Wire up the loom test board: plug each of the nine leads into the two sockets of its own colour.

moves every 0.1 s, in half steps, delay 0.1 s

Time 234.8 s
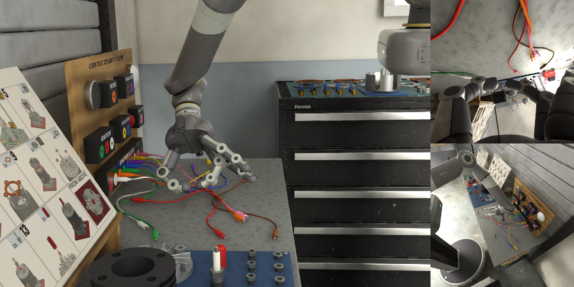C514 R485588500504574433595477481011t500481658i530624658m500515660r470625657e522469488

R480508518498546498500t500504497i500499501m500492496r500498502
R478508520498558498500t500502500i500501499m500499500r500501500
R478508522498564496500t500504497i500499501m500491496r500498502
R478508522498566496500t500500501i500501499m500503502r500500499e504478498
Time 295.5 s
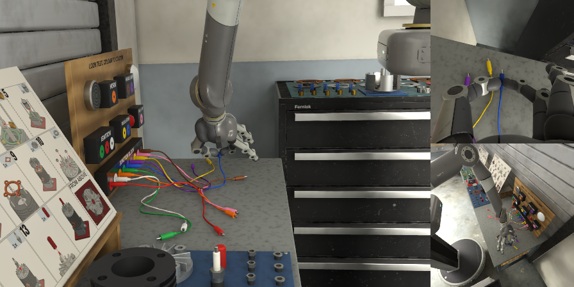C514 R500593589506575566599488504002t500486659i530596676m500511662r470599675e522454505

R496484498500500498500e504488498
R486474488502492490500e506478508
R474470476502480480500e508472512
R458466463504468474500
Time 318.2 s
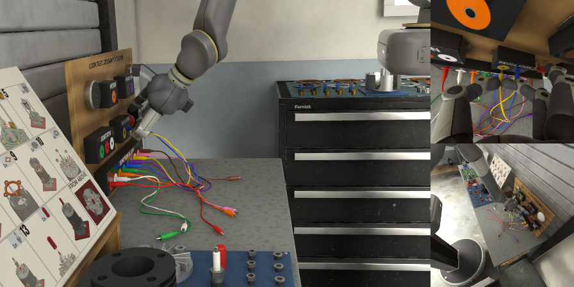C514 R450564543436572528507470595002t500485659i530595676m500510661r470595676e536425516

R490502506
R490502506
R492502502
R494500500
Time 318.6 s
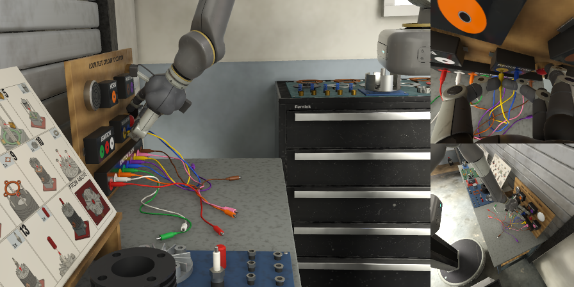C514 R448564544437572528507470595002t500485659i530595676m500510661r470595676e535426516

R494500500
R492498500
R492498500
R492498500
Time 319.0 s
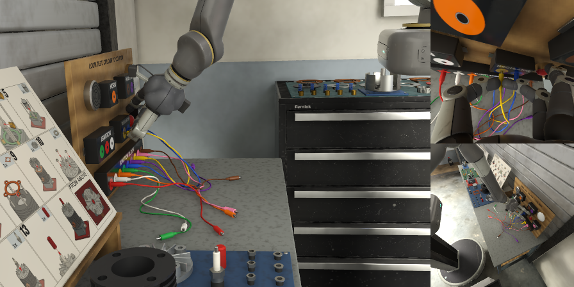C514 R447564544437572528507470595002t500485659i530595676m500510661r470595676e535426516

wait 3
R492498500
hold
R490498500
hold
R490496500t500525480m500465472
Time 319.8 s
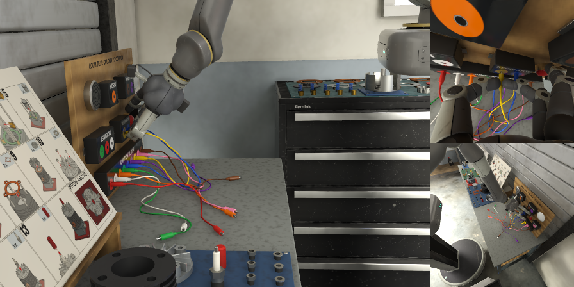C514 R447565544437572528507470595002t500485659i530595676m500510661r470595676e535427516

hold
hold
R492496500
R494496498t500520485m500472480
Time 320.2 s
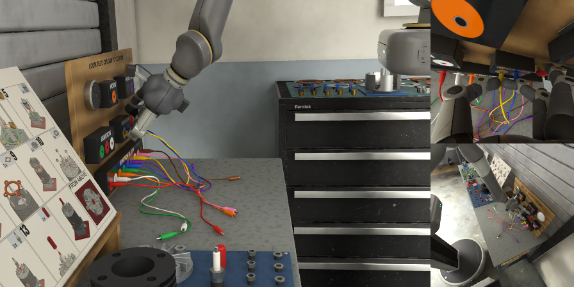C514 R447564544437573528507470595002t500485659i530595676m500510661r470595676e535426516

Rt500507496m500489495
R496496498t500499500m500501500
Rt500498500m500502500
R496498498t500496500m500504500
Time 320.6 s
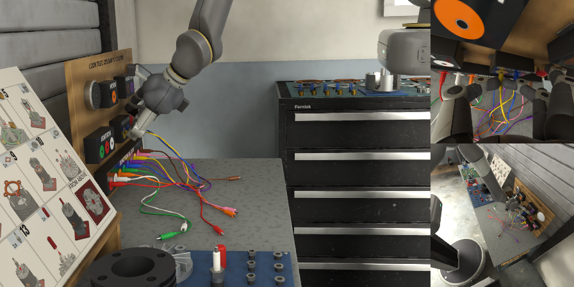C514 R447564544437572528507470595003t500484659i530595676m500511661r470595676e535426515

Rt500495500m500505500
Rt500495499i500514493m500507499r500514493
Rt500497499i500520489m500505499r500520489
Rt500499499i500517490r500522486
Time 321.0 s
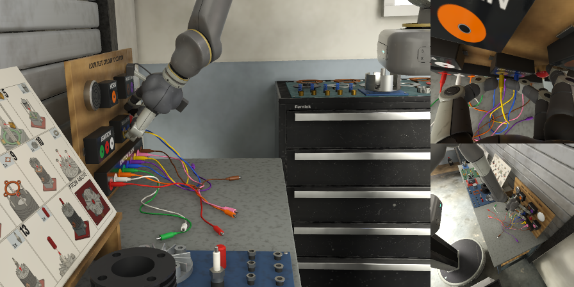C514 R446564544436572528507470595014t500479658i530605671m500517661r470606671e535426515

Ri500515490r500515489
R500502500502502502500t500501500i500512491r500511491
R500510500512508510500i500506496r500507494
R500516500524516518500t500505500i500507494m500495500r500505496
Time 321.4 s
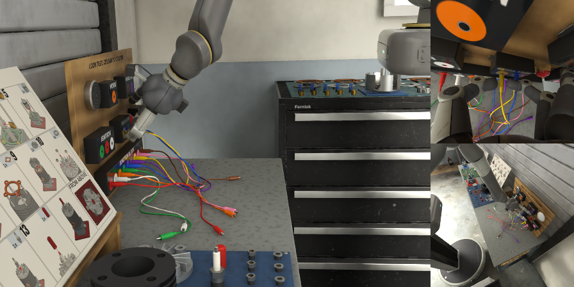C514 R446565544435569532510467594015t500480658i530620661m500518660r470622659e534428512

R498516498526516520500t500505500
R496512500522514516500t500505500m500495500
R498506504514508510500t500504500m500500499
R500502502t500502498i500500501m500493496r500499501
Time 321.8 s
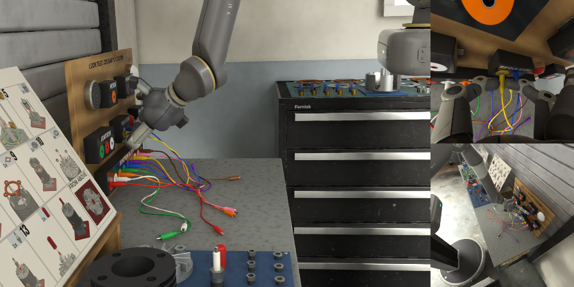C514 R446567544432556547523455586007t500484658i530624657m500514661r470625657e529438499

Rt500511493i500495505m500479487r500494505
Rt500518487i500493506m500468477r500493506
Rt500521485i500491507m500467474r500493506
Rt500522484i500491507m500466474r500492506
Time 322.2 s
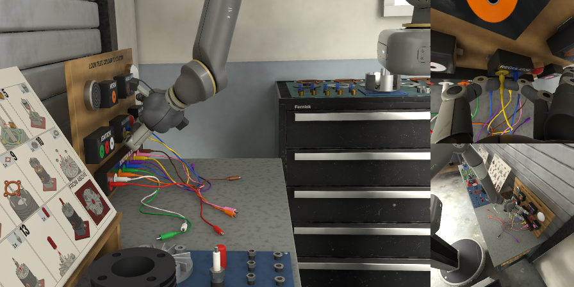C514 R446567544431555548524455586004t500485657i530618663m500512659r470619662e529438498

Ri500492506r500492506
Ri500492505r500492506
Ri500492505r500492505
R500502502i500492505r500492505
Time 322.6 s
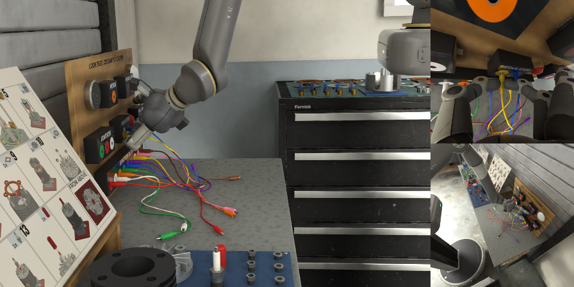C514 R446567544431555548524455586004t500485658i530608669m500512660r470610669e529438498

Ri500492505r500493504
Ri500492504r500493504
hold
Rr500495503
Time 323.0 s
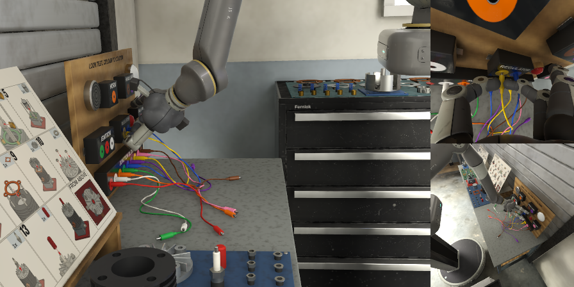C514 R446567544431555548524455586004t500485658i530599675m500512660r470601674e529438498

R500500502i500496502r500496502
R498498500
R498496498t500512493i500498501m500481489r500499500
Rt500500499i500502499m500499500r500502499
Rt500498500m500501500
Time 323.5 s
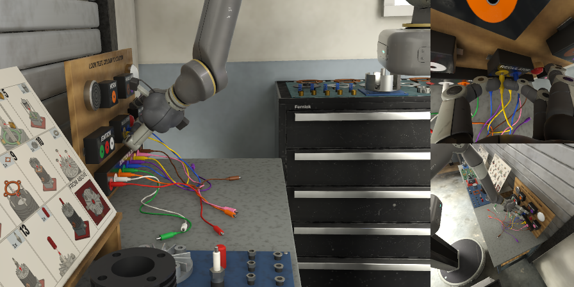C514 R446567544432555548524455586004t500485658i530596676m500512660r470597675e529438498

Rt500497500m500503500
Rt500496500m500503500
R498500500t500496500m500503500
hold
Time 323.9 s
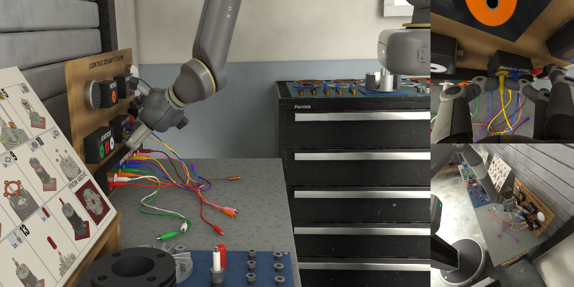C514 R445567544431555548524455586010t500481658i530598675m500515660r470600674e530438498

Rt500499500i500511494m500502500r500510494
Ri500517490r500516490
Ri500518489r500516489
R502502502500500504500i500515489m500501500r500514489
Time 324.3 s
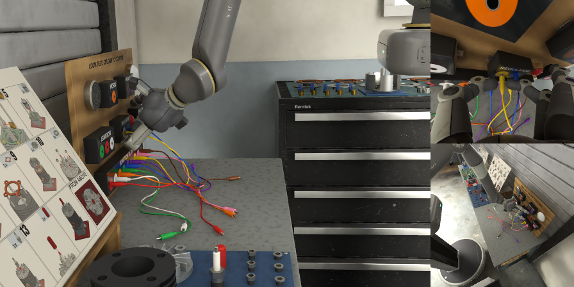C514 R445567544432555548524455586014t500480658i530610669m500517660r470610668e530438498

R504504502502500510500i500511491r500511491
R504506502502500512500t500505500i500508493m500495500r500509493
R500506500500500510500
R500504502500500506500t500505500m500495500
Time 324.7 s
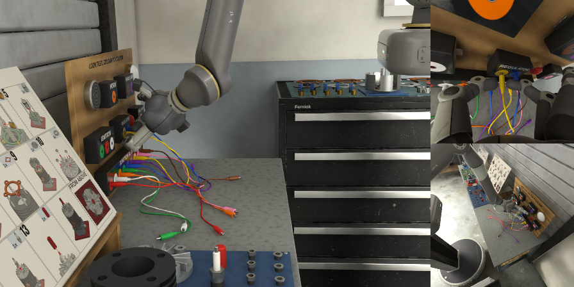C514 R446567544428550548527456586011t500481658i530623658m500516660r470624657e528441499

R500502502500500504500t500504500m500500499
Rt500503498i500500501m500492496r500499501
Rt500511492i500494505m500478486r500496504
Rt500518487i500493506m500467476r500492507
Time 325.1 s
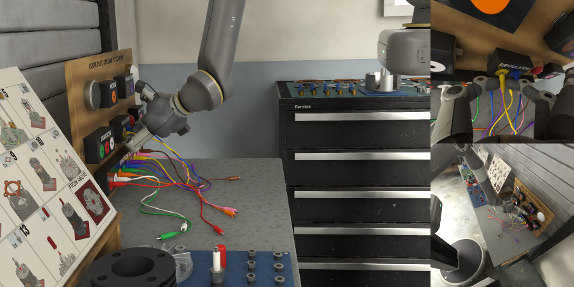C514 R446568544427548548528457586006t500485658i530625657m500514660r470625657e528441499

Rt500520485i500490508m500466473r500491507
Rt500522485i500494505m500466474r500492507
R500496502500498490500i500496503r500492506
R500492504498494470500i500498502r500492505
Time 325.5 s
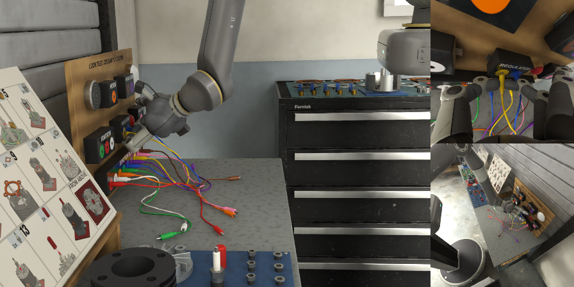C514 R445568545427549548527456586003t500485657i530611668m500512659r470615665e528440499

R498488504496492464500i500498502m500467475r500492505
R494490502498496478500r500493505
R488494502r500492505
R484496502500500500500i500497502r500494503
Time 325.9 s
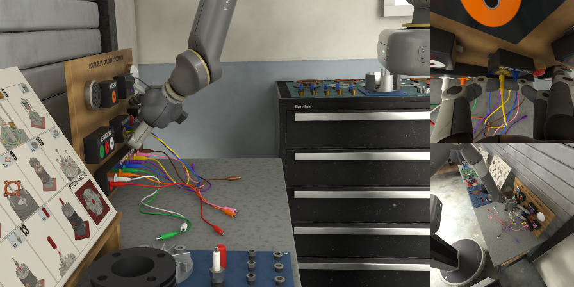C514 R446567545437563545515453587003t500485657i530608670m500512659r470607671e531435499

R482496502i500496503r500499500
R478496504r500499500
R474496504i500499500r500497501
R476494504i500502498
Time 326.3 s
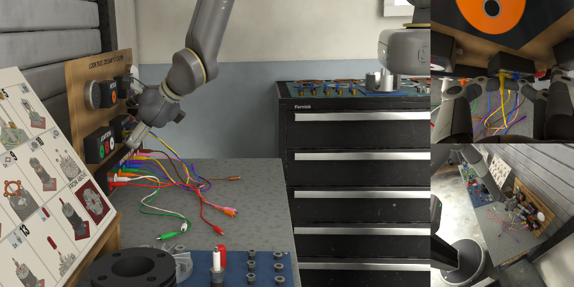C514 R444567545437563545515453587003t500485656i530605672m500512658r470602673e530436499

R474494504t500521486m500466475r500495502
R474494504i500498501r500495502
R478494504i500494503
R488494502
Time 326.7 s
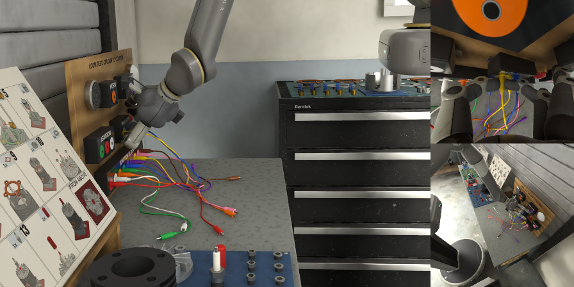C514 R444567545437564544514453587003t500485656i530605672m500512658r470596676e530436499

R498494500
R502496500i500495502
R504496500
Ri500495502
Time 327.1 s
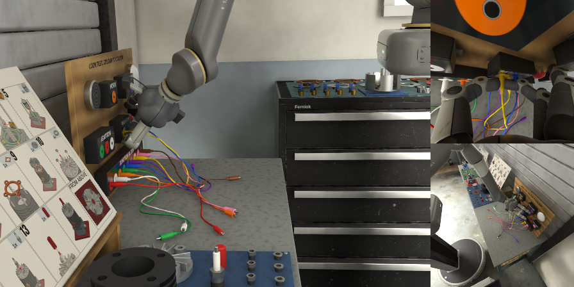C514 R444567545436563544515453587003t500485657i530599675m500512659r470595676e531435499

hold
hold
R498498500
R492498500
R490496502
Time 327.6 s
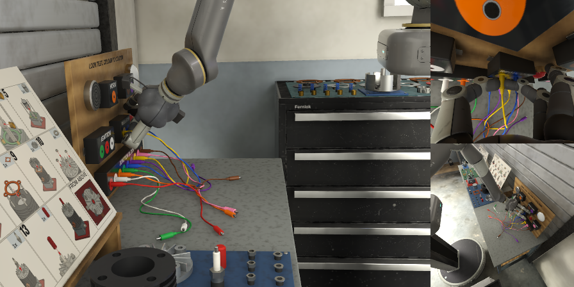C514 R444567545437563545515453587003t500485657i530595676m500512659r470595676e531436499

R486496502
hold
R488496502t500516490m500473482
R494496502t500506497m500489495
R502496500t500499500m500499500
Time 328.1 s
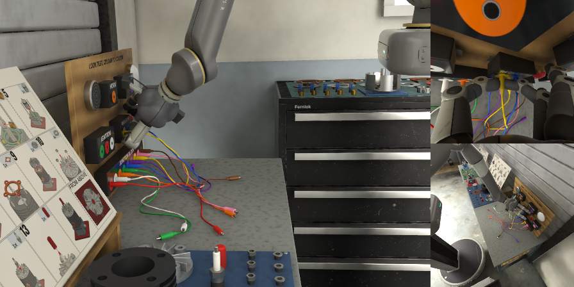C514 R444567545436563545515453587004t500485657i530595676m500512659r470595676e531435499

Rt500498500m500501500
R500500500t500497499m500502499
R502500500t500497499m500503499
hold
R506494496
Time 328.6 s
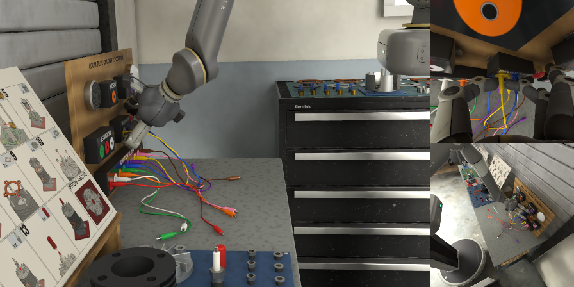C514 R444567545436563545515453587011t500480657i530595676m500515659r470595676e531435499

R512486494t500500501i500511494m500502501r500511494
R522476488t500500501i500517491m500502501r500517491
R532472482500498500500t500499501i500517490m500503501r500517491
R542476479498484498500i500516490r500516490
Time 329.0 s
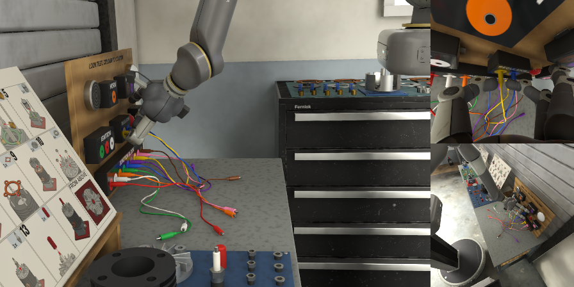C514 R449562542436563544515454587014t500480657i530608669m500517660r470609669e534430498

R550490479496468498500i500516488r500514489
R550500481494458498500i500511491r500511491
R546508481492454498500i500508494r500507494
R544510479490452498500r500504497
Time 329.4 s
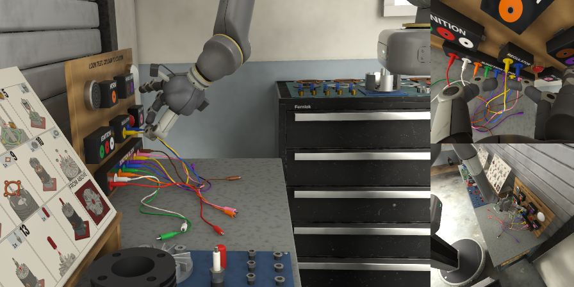C514 R460561537428565523489456589016t500479657i530623658m500519660r470623658e538422514

R542510481490452496500
R540510485492450496500
R536510484492452496500
R534510484492452494500e519504578
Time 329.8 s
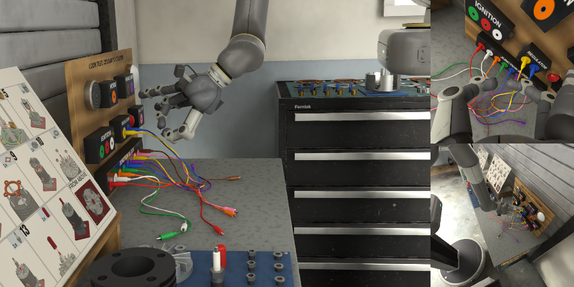C514 R468563532427568493457461581016t500479657i530625657m500519660r470625657e542420534

R532512484492454494500e521508580
R530514486494456494500
R526514488494454496500e509516554
R526516486496450496500e494520520
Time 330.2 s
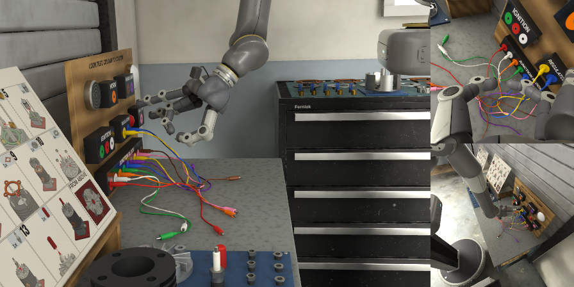C514 R475566528436569467430466563016t500479657i530625657m500519660r470625657e545423548

R530520482498444496500e484524506
R534524478500440498500e480530508
R532526478500438498500e474536506
R532530478500436498500e468542498
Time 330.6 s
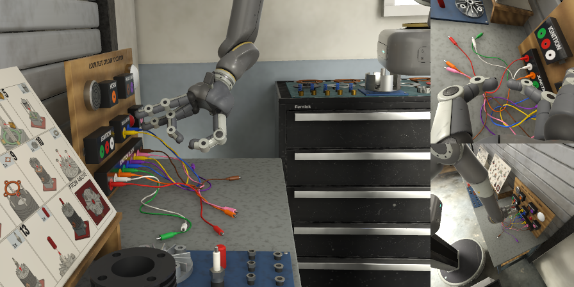C514 R482570523458570443409467527016t500479657i530625657m500519660r470625657e541429549

R530532474500434500500
R528534474502436500500
R528536472502438498500
R526536470502442492500
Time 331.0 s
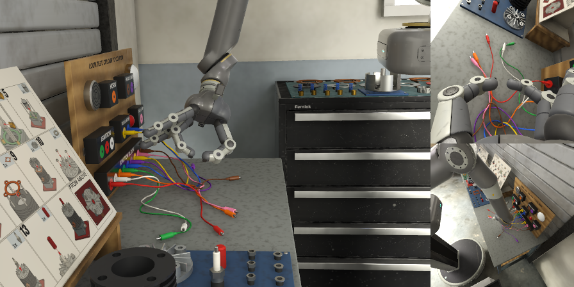C514 R489578517490571430407468481016t500479657i530625657m500519660r470625657e533439545

R522536470506448486500
R520534472510456482500
R518530474510464482500
R514526478510472484500
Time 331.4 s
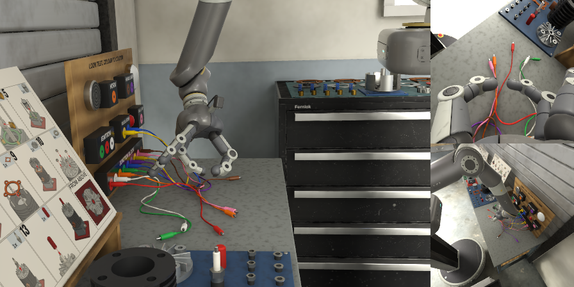C514 R495585511522574436417481448016t500479657i530625657m500519660r470625657e525450534

R510520482510478488500
R510516486506486492500
R508512488502492498500
R506508492
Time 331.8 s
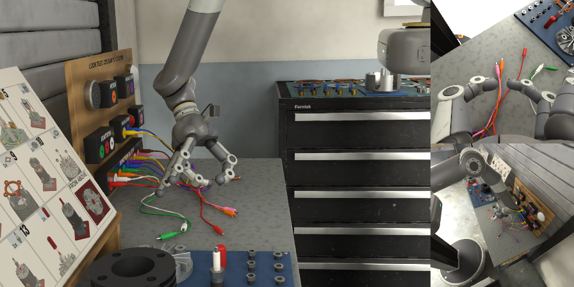C514 R498589508534575443423488438016t500479657i530625657m500519660r470625657e523454527

hold
hold
R500500500
hold
R506504498
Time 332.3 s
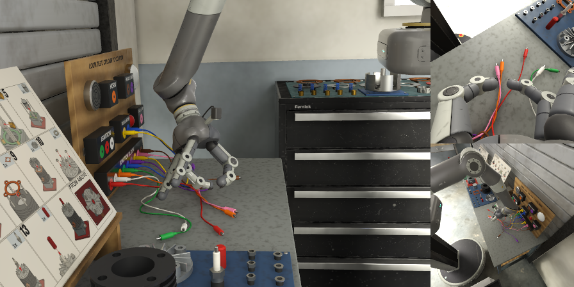C514 R498590507534575443423488437016t500479657i530625657m500519660r470625657e523454527

R512510496
R518516490
R522520484
R520520482
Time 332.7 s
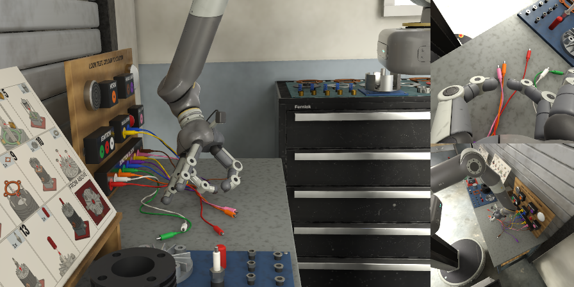C514 R501593505534575443423488437016t500479657i530625657m500519660r470625657e522455526

R516522486
R512522490
R508524494
R504520498
